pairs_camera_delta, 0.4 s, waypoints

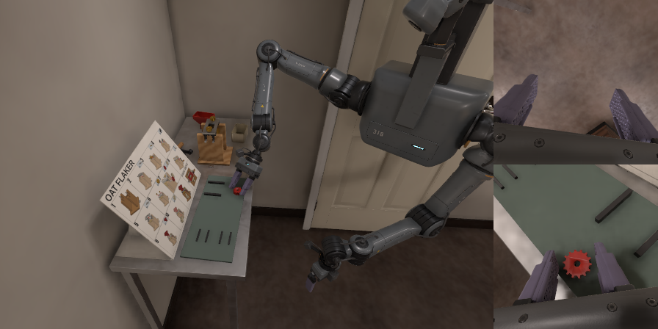R -37 98 1067, -47 88 3, -75 -42 51, 48. L 274 436 1004, -5 77 63, 86 -29 41, 94. Base. Camera 1623, 0 -78 -63

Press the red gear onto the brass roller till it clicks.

R: position x=+0 y=+0 z=+1 rotation rx=+0.0 ry=+0.0 rz=+0.0 grip=-30 | L: position x=+1 y=+0 z=-1 | base forward=+0 left=+0 turn_left=+0.0
